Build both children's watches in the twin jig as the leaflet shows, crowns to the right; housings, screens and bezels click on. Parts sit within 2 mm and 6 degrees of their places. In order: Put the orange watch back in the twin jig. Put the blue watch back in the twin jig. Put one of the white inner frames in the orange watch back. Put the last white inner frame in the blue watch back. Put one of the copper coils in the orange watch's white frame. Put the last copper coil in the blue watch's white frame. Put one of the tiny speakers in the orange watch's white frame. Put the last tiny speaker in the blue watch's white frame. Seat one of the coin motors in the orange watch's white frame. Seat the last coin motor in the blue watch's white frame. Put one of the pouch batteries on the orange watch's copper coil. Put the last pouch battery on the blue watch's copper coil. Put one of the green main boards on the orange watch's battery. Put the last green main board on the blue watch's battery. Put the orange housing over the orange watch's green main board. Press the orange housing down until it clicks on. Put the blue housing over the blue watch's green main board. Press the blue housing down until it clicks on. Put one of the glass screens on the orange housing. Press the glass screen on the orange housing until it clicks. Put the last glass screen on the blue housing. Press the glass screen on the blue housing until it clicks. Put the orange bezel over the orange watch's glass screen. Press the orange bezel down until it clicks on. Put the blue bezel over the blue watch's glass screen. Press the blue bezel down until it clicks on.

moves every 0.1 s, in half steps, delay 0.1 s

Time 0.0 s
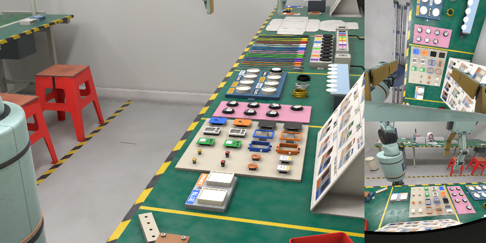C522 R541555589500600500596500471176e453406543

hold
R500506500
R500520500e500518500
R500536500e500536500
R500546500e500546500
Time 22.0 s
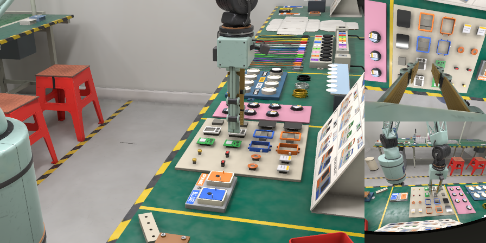C522 R534626573500600498470498404049e481438550

R504508515
hold
hold
hold
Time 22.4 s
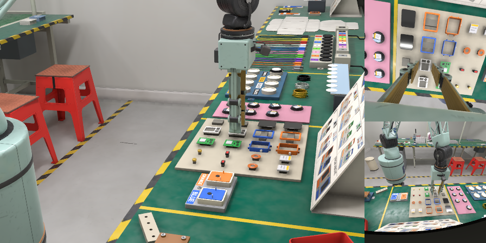C522 R535628576500600500471500404049e482440552

hold
hold
R500508500
R500516500
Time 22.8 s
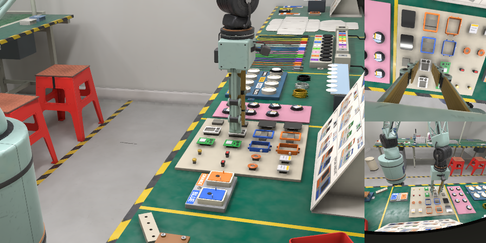C522 R535627576500600500470500404049e482440552

R500518500
R500512500
R500508500
hold
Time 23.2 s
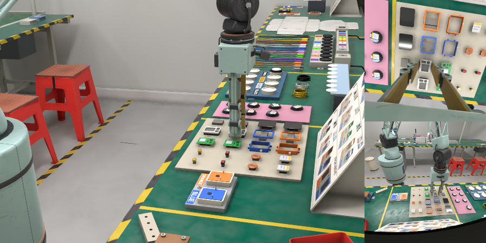C522 R535631576500600500470500404049e484442553

hold
R500500500500500500489
hold
hold
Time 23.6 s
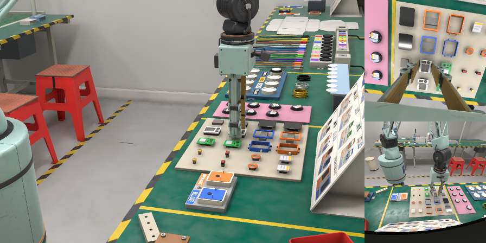C522 R535631576500600500470500404047e484442553

hold
R500500500500500500497
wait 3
R500490500
R499478497
R497466487
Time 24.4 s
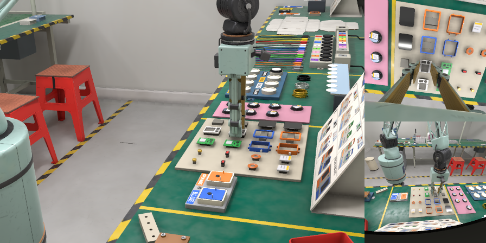C522 R535631576500600500470500404039e484442553

R493462474
R488468452
R483478431
R479490412
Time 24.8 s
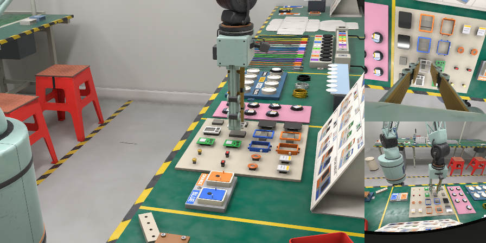C522 R533623571501600500471501404039e479436547

R474496403
R473500396
R472500395
R472500395
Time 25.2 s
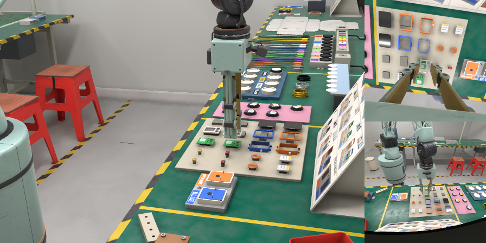C522 R529622551501600501471502404039e478431535

R472500395
R473502393
R475502396
R475504405
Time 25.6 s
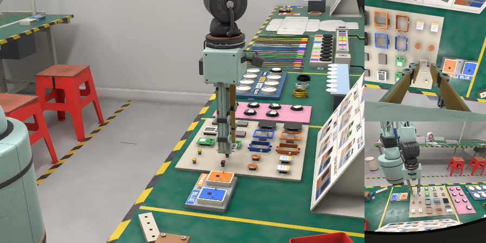C522 R523622529501600502471502404039e478428520

R478506418
R484512437
R489514454
R493512474
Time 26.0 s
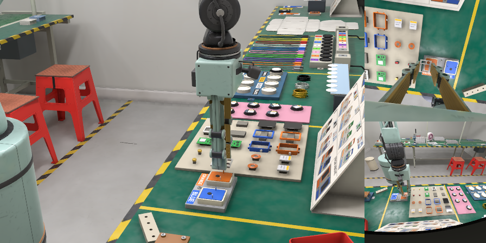C522 R518623511501600502470502404039e478428508

R496506485
hold
R501502498
hold
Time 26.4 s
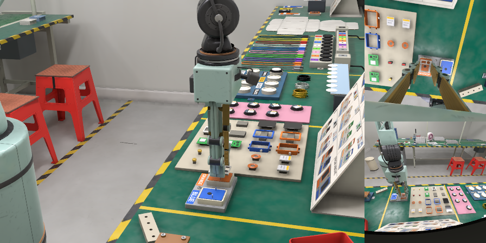C522 R517625507500600501470501404039e479428506

hold
hold
hold
hold
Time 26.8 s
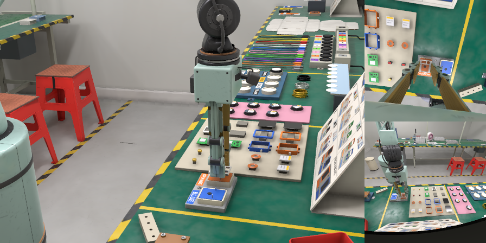C522 R517625507500600500470500404039e480429506

R500508500
R500514500
R500514500
R500510500500498500500
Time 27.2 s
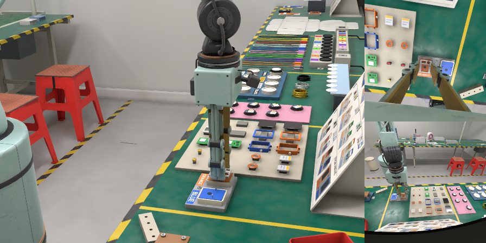C522 R517627507500600500470500404039e481430506

R500506500
hold
R500500500
hold
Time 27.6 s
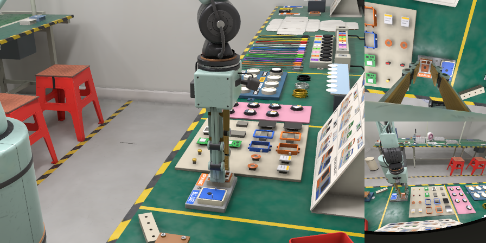C522 R517628507500600500471500404039e482431506

hold
hold
hold
R500500500500500500507
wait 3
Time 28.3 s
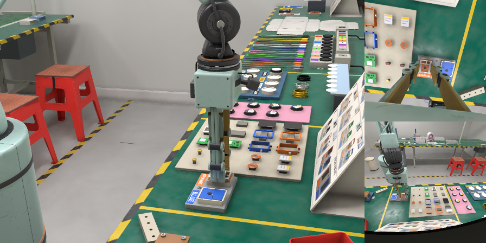C522 R517628507500600500471500404042e482431506

hold
hold
R500488500
R501478503
R500472513
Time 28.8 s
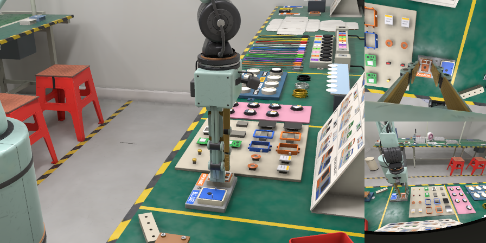C522 R517627507500600500471500404046e482430506

R499478529499500502503
R499484551
R500488573
R500494596
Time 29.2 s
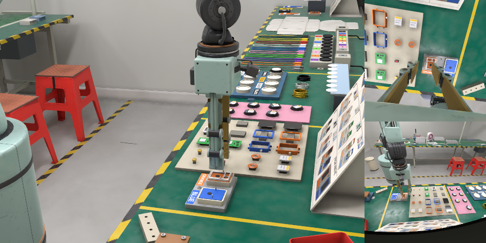C522 R517622515500600500471500404049e477427511

R501498607
R500502614
R500502614503500499500
R499500615
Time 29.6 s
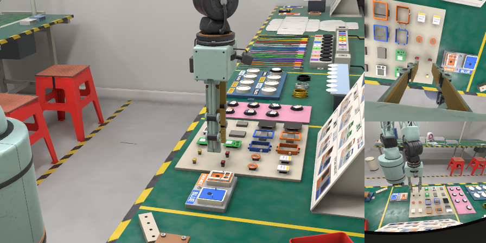C522 R517622537500600498471498404049e476427526

R499500615
R499504615
R498508613
R501514603
